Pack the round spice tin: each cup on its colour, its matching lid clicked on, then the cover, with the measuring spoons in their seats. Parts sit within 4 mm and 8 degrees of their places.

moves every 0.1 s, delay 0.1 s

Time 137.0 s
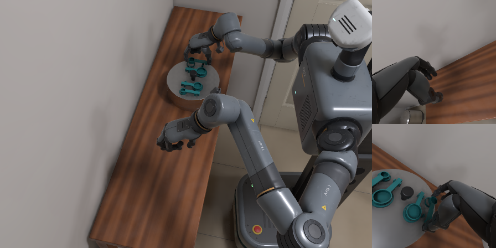C556 R516776514500600500405500531050t516500624i527588625m506545564r487542557e606782534 L499737395500600499600500500047t517485623i526422624m506422624r487459566e569710318

hold
R500500499
hold
hold
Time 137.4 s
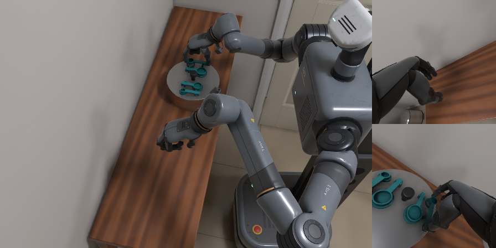C556 R515777514500600500405500530050t516500624i527588625m506545564r487542557e606782534 L499737395500600499600500500047t517485623i526422624m506422624r487459566e569710318

R500501501
R500502501
R501504501
R501506501
R500506500
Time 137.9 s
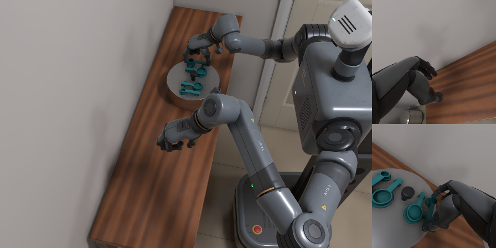C556 R515778514500600500405500530050t516500624i527588625m506545564r487542557e607782534 L499737395500600499600500500047t517485623i526422624m506422624r487459566e569710318

R500505500
hold
R500502500
hold
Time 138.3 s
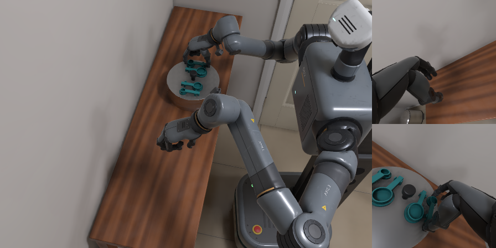C556 R515779514500600500405500530050t516501624i527588625m506545564r487542557e608783534 L499737395500600499600500500047t517485623i526422624m506422624r487459566e569710318

hold
R500500500t501508501i500492500r500501500
R500499500500500500500t500503500i500498500r500501500
Rt500499500i500501500r500499500
Rt500499500i500501500r500499500
